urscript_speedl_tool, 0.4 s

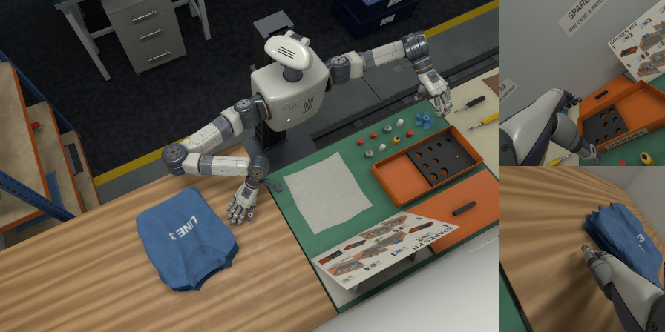R -52 1392 474, 7 99 12, -59 13 -79, 28, tips 55 104 74, 26 141 100, 4 153 102, -18 145 97, -39 120 89. L 622 1148 763, 18 94 -29, -48 34 81, 96, tips 15 12 123, 21 -105 124, 4 -107 126, -12 -107 122, -27 -101 104. Base. Camera 2201, -4 91 42, 100 4 0

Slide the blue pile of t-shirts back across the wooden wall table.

speedl(in_tool([-0.003, 0.010, 0.000, 0.00, 0.00, 0.00]), a=5) # right
rq_move(180) # right
set_thumb([0.000, 0.000, 0.000]) # right
set_index([0.000, 0.000, 0.000]) # right
set_middle([0.000, 0.000, 0.000]) # right
set_ring([0.000, 0.000, 0.000]) # right
set_little([0.000, 0.000, 0.000]) # right
speedl(in_tool([0.000, 0.000, 0.000, 0.00, 0.00, 0.00]), a=5) # left
rq_move(0) # left
set_thumb([0.000, 0.000, 0.000]) # left
set_index([0.000, 0.000, 0.000]) # left
set_middle([0.000, 0.000, 0.000]) # left
set_ring([0.000, 0.000, 0.000]) # left
set_little([0.000, 0.000, 0.000]) # left
set_base([0.000, 0.000, 0.000])
